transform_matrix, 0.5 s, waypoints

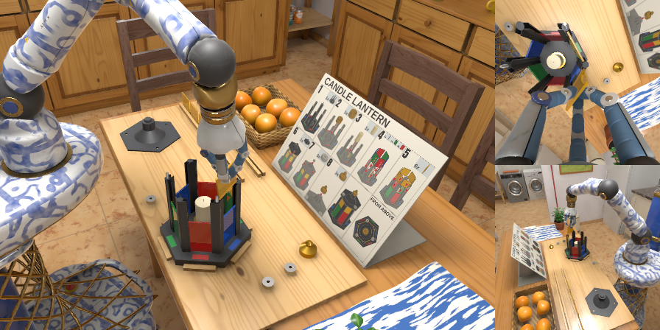R 206 -476 237, 16 3 -99, 9 -100 -1, 0, tips 0 -9 146, 5 5 145, -5 4 146. Base. Camera -291 -900 763, 63 47 -61, 62 -79 3
matrix: 0.982 0.094 0.164 0.206 0.091 -0.995 0.028 -0.476 0.165 -0.012 -0.986 0.237; gripper: 0.000; thumb: 0.000 -0.009 0.146; index: 0.005 0.005 0.145; middle: -0.005 0.004 0.146
base: 0.000 0.000 0.000

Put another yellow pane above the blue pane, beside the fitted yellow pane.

matrix: 0.994 0.108 0.009 0.213 0.108 -0.994 -0.004 -0.475 0.008 0.005 -1.000 0.200; gripper: 0.037; thumb: 0.000 0.019 0.127; index: -0.027 -0.015 0.115; middle: 0.026 -0.015 0.115
